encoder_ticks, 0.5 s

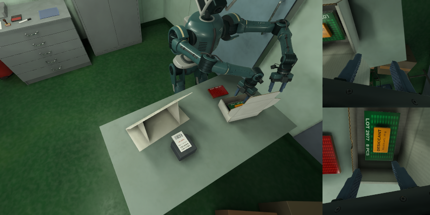R joints 98 -3 -107 67 -79 80 -30, 501 56 143, 5 -6 -100, 99 14 4, 63. L joints 104 54 -107 94 88 -64 13, 563 280 186, 35 -9 -93, 45 89 9, 60. Torso joints 413. Base. Camera 868 -707 988, -50 23 -83, 41 91 1
3168,2015,834,2805,1146,2958,1702,63,3230,2662,829,3116,3051,1316,2200,60,413,0,0,2048

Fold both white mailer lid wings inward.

3273,2218,793,3121,1047,2946,1303,63,3228,2600,835,3083,3017,1324,2174,60,413,0,0,2048
